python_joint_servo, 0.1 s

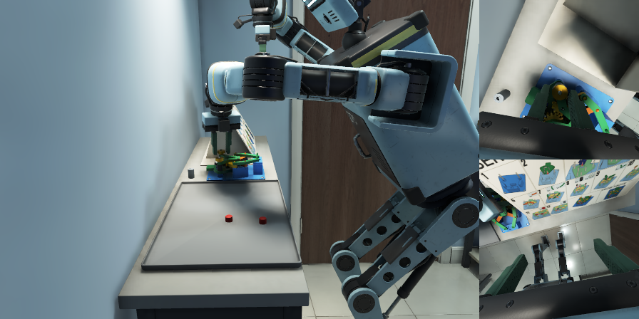R joints 159 40 -88 107 -53 105 -107, 398 -170 1145, 0 0 -100, 0 -100 0, 110. L joints 128 18 -99 90 97 -74 0, 532 11 888, 5 -16 -99, -95 -32 0, 31. Torso joints 356. Base. Camera 406 1185 1181, 6 -96 -27, -100 -5 -3
right.servo_j([2.768, 0.695, -1.538, 1.874, -0.932, 1.833, -1.867])
right.gripper.move(0.110)
left.servo_j([2.238, 0.308, -1.728, 1.574, 1.700, -1.287, 0.001])
left.gripper.move(0.031)
torso.move(0.356)
base.move(0.000, 0.000, 0.000)

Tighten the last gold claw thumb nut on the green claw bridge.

right.servo_j([2.768, 0.694, -1.537, 1.873, -0.932, 1.834, -1.867])
left.servo_j([2.267, 0.301, -1.760, 1.610, 1.661, -1.267, 0.378])
base.move(0.000, 0.000, 0.001)
